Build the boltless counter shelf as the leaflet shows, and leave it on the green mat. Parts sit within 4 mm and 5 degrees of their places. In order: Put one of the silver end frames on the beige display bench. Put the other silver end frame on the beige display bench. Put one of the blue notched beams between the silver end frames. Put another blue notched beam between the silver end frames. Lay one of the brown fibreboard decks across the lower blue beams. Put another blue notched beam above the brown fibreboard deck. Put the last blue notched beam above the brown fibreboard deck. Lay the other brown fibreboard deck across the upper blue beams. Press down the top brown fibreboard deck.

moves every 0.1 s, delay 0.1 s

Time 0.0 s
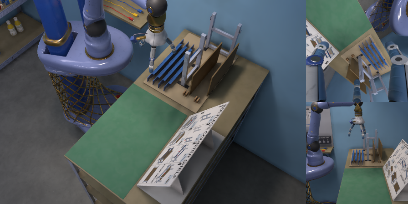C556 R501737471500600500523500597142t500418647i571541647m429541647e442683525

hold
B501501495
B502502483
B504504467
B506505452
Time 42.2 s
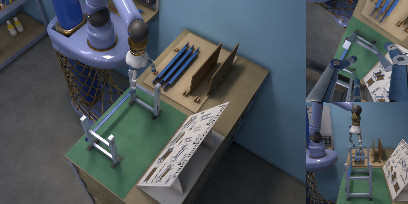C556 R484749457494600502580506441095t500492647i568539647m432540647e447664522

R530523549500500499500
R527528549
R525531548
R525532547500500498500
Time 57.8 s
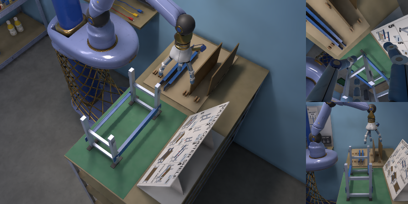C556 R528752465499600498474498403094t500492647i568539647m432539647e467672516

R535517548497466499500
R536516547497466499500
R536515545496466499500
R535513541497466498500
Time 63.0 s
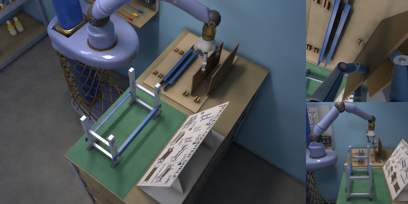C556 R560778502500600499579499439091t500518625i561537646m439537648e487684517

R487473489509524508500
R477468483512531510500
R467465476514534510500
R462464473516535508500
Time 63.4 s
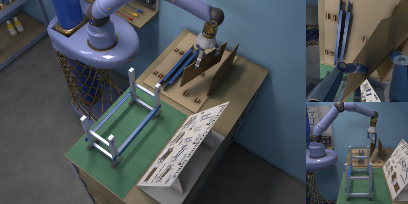C556 R555766498492599512556515418091t500518625i561537646m439536648e485683514

R459465471517535506500
R456466469518535504500
R454467468518535502500
R453468468518535499500
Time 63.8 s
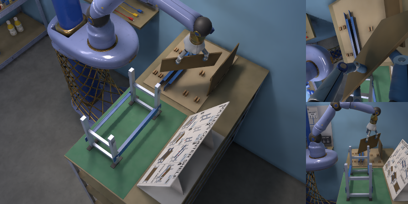C556 R538752488497592538508538408090t500517626i561536646m439536648e473679507

R452470468518534497500
R451471469517534495500
R451472469516534494500
R451473469515534492500
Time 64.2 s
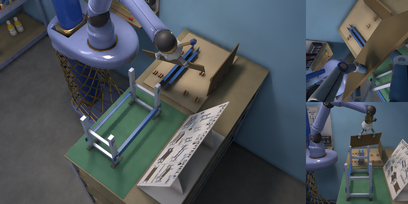C556 R520739475525580555468560427090t500518626i561536646m439536648e457672505

R450477469514534490500
R450481469513535488500
R449485470511535486500
R449490471509534485500
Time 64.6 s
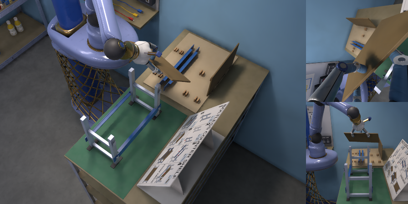C556 R500729462563562547450578462090t500518626i561536646m439536648e443667509

R449498471507534485500
R449506470505534484500
R450514471502534484500
R452520471500533485500
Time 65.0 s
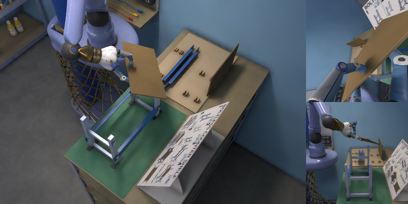C556 R479727449590541513460591494090t500518626i561536646m439536648e434665513

R458523475499532485500
R465524477497532485500
R475520483496528487500
R485516489496523490500
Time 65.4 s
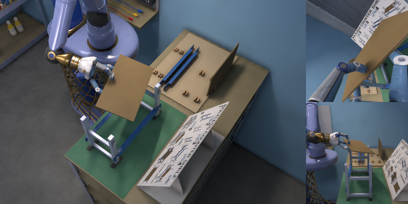C556 R461735437593519467482598507090t500518626i561536646m439536648e429667510

R494512494496517494500
R498508497497512496500
R500504499
R501501500499502499500
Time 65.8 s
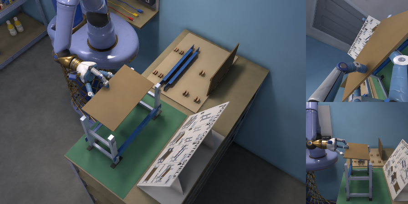C556 R456740433582507442495600504091t500518626i561536646m439537648e427668507

hold
hold
hold
hold
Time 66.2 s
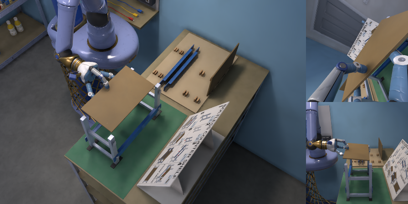C556 R456740432580506441495600504091t500518625i561536646m439537648e428668507

hold
hold
hold
R502506499500499500500
R504514499500498500500
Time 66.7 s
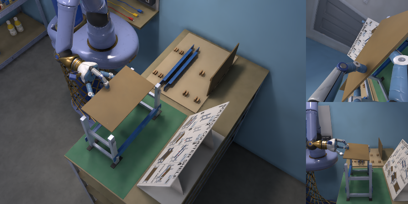C556 R456740432581506441495600504090t500518626i561536646m439537648e428668507

R503524499
R501531499501500501500
R501535500501500501500
R501536500
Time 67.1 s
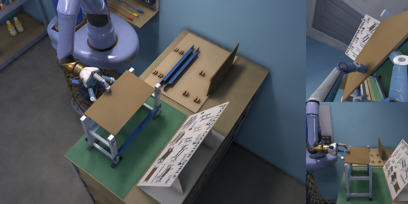C556 R458749432581507442495600504091t500518626i561537646m439537648e427673498

R500536500
R500536500501500501500
R501535500
R501533500501500501500
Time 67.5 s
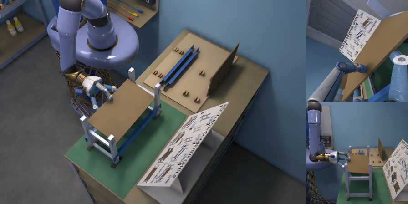C556 R458765432581508443494600505091t500518626i561536646m439537648e425683485

R500527500
R500519500
R500509500
R500503501
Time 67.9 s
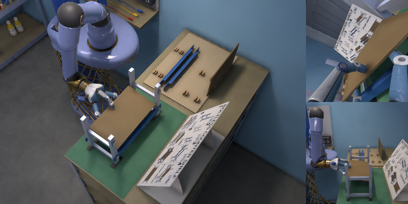C556 R458777432581509443493600506090t500518626i561536646m439537648e423692476

hold
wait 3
R500499500
hold
hold
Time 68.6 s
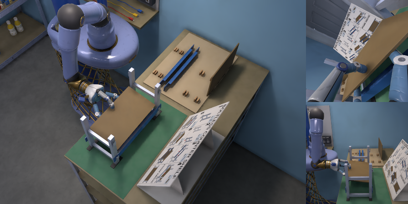C556 R458777432581510443493600506091t500518626i561537646m439537648e423692476

R502503500498500502500
R503506500497499503500
R503507500
R502505501
hold
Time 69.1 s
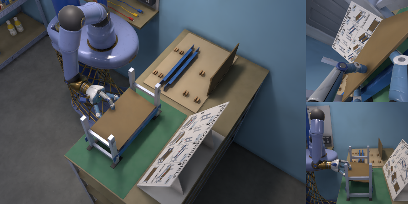C556 R459780432582510443490599503091t500518626i561536646m439537648e423694475

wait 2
Rt500501498i501498500m499500499
Ri502497500
hold
Rt500502498i501496501
R500500500t500503497
Rt500504496
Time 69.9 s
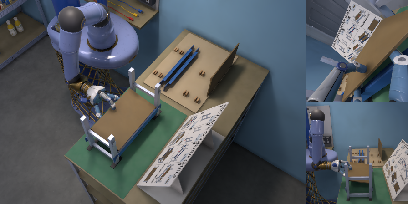C556 R459780432582510443490599504092t500517625i562537647m439538647e423694474

Rt500493508
hold
Rt500493508i501496501
Rt500492507
Rt500491507
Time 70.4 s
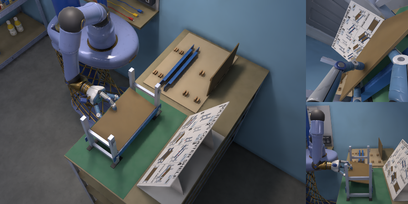C556 R459780432582510443490599504087t500511633i563535647m438537647e423694474

Rt500491507i501497500
Rt500491507
Rt500491505
Ri501498500
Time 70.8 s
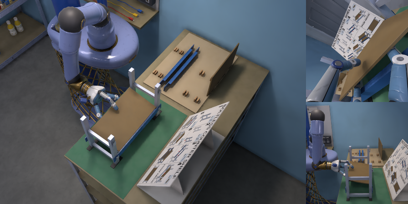C556 R459780432582510443490599504081t500501641i564534647m438537647e423694474

Rt500494503i501497500
hold
hold
Rt500498501i501498500
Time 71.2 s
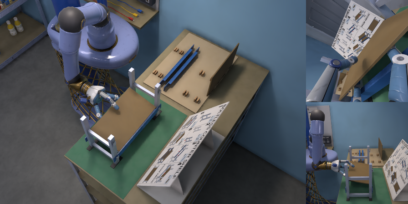C556 R459780432582510443490599504085t500493646i565533647m438537647e423694474

R500500500501500501500t500494504i501497500
R502503499505500505500t500494504
R503505498509500510500t500494504
R503504498511500514500t500496502i501498500
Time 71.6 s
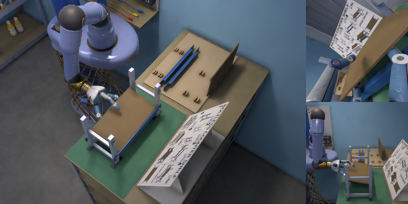C556 R460781432581517444486599508089t500487650i566532647m438537647e424693475

R503501498511500515500i501498500
R501500499510500515500i501498500
R498499501508500513500i501498500
R491496506505500509500i501498500
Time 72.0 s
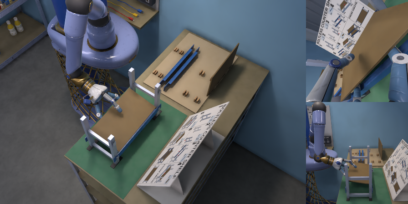C556 R460783431575540448467592523092t500484651i567530647m438537647e431683484

R485494511i501498500
R484496512501500501500i501498500
R488498509i501498500
R492499505i501497500
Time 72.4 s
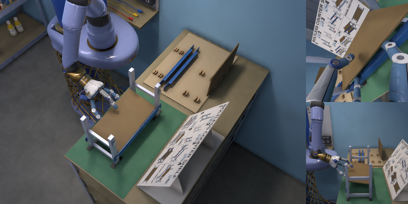C556 R455781435573546449462589526092t500484651i568530647m438537647e431678490

R495500502
R495500501500502500500i501497500
R494500500499503500500
Rt500504498
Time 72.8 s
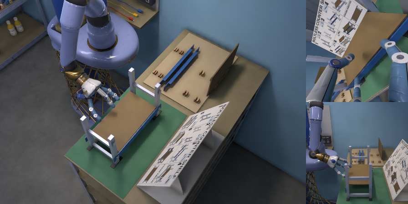C556 R452781436572546448463589527092t500484651i569527647m438537647e430678490

R498500500500501500500t500506497
Rt500507496
R500500500
hold
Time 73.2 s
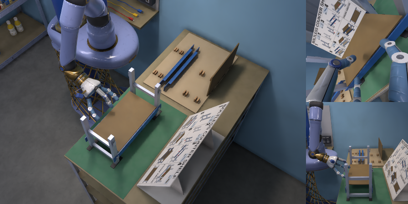C556 R451781436571546447463589527088t500490648i570526647m438537647e429678490

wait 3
R503500498
R506499496
R507499495
R506500496
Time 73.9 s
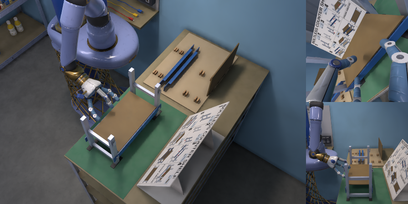C556 R452781435571546447463589527087t500491647i570526647m438537647e430678490

hold
R500500500m500500499
R496499502m499500499
R493499505
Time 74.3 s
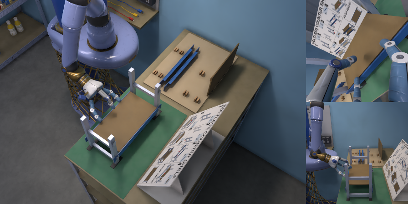C556 R454781434571546447463589527087t500491647i570526647m438536647e431678490

Rt500501500
hold
R500500500
hold
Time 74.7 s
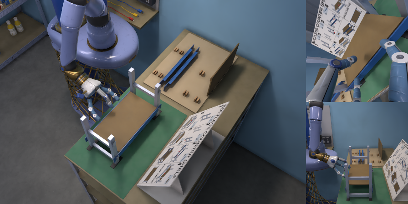C556 R452781436571546447463589527087t500492647i570526647m437537646e430678490

hold
hold
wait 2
R496492503500499500500
R493484506500496501500
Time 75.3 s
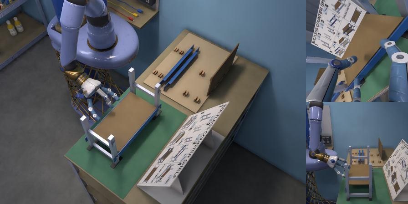C556 R452781436571546447463589527087t500492647i570526647m437537646e430678490

R492477509502487504500
R495474511504477507500
R501470515504470510500
R508466520504467511500
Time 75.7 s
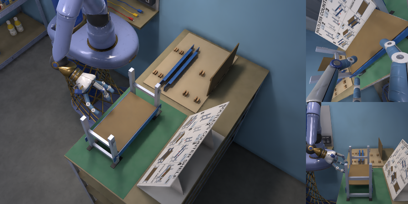C556 R450771441578552466451585520087t500492647i570526647m437537646e429673498

R517461526503466512500
R523459530502466512500
R529460533500466512500
R533464535499466512500
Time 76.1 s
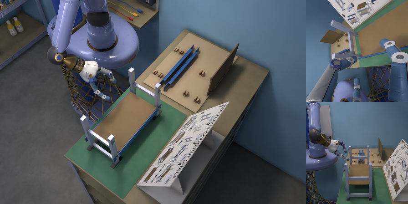C556 R457756453574567504434575495087t500492647i570526647m437537646e433667509

R536473535498466511500
R538484535497466511500
R539497533495465510500
R540509532494465509500
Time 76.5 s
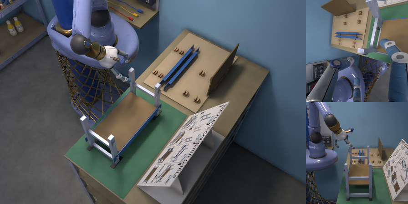C556 R471747468553579532433562459087t500492647i570526647m437537646e437663521

R540521531493466508500
R540530530492466507500
R539534531491466506500
R539535532490467505500
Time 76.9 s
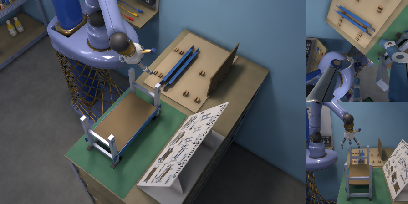C556 R487757481523588542456548424087t500492647i570526647m437537646e444664521

R539535534489467503500
R539534535488467501500
R539533536488467499500
R539533537488467497500
